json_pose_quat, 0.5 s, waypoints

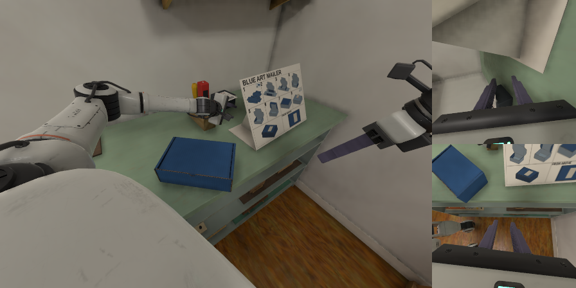R 535 -17 171, 7 42 -91, 91 -41 -12, 36. L 708 408 72, 88 3 -48, -48 -5 -88, 44. Base. Head 39 42. Camera 135 52 456, 57 47 -68, 63 -78 0
{"right": {"position": [0.535, -0.017, 0.171], "rotation": [0.162, -0.826, -0.521, -0.142], "gripper": 0.036}, "left": {"position": [0.708, 0.408, 0.072], "rotation": [0.360, -0.630, 0.586, -0.360], "gripper": 0.044}, "base": [0.000, 0.000, 0.000], "head": [0.682, 0.742]}

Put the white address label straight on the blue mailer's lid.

{"left": {"position": [0.774, 0.445, 0.071], "rotation": [0.396, -0.685, 0.495, -0.359]}}
